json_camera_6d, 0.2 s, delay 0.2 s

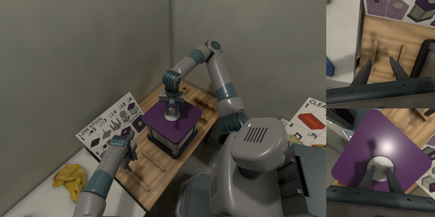R 53 26 922, 5 62 78, -98 -10 15, 40. L -172 314 881, 5 62 78, 34 -75 57, 60. Base. Camera 1018, -5 -62 -79
{"right": {"position": [0.053, 0.026, 0.922], "rotation": [-0.170, 0.777, -0.606, -0.984, -0.101, 0.146], "gripper": 0.040}, "left": {"position": [-0.172, 0.314, 0.881], "rotation": [-0.938, -0.237, 0.253, 0.342, -0.749, 0.567], "gripper": 0.060}, "base": [0.000, 0.000, 0.000]}

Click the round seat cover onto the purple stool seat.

{"right": {"position": [0.054, 0.038, 0.937], "rotation": [-0.170, 0.777, -0.606, -0.984, -0.101, 0.146], "gripper": 0.040}, "left": {"position": [-0.172, 0.314, 0.880], "rotation": [-0.938, -0.237, 0.253, 0.342, -0.749, 0.567], "gripper": 0.060}, "base": [0.000, 0.000, 0.000]}
